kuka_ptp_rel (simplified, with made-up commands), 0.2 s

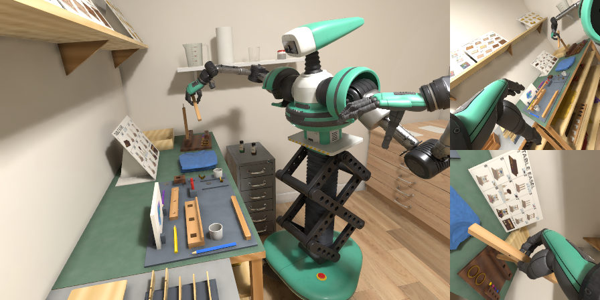R joints 67 107 -45 120 63 -81 18, 392 -553 1081, -17 -53 -83, 97 -23 -5, 12, tips 15 33 124, 23 60 126, 6 60 125, -10 42 57, -21 38 54. L joints -4 49 69 109 122 -107 -40, 290 432 1110, 28 -40 -87, -49 72 -49, 96, tips 15 12 123, 21 -106 124, 4 -106 125, -13 -107 122, -28 -104 102. Torso joints 230. Base. Camera 865 849 1315, -39 -86 -34, -90 44 -8

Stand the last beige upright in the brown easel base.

R: PTP_REL {A1 -1.61, A2 2.38, A3 -1.36, A4 -5.04, A5 -3.36, A6 4.14, A7 -5.67}
R: GRIP(0.4)
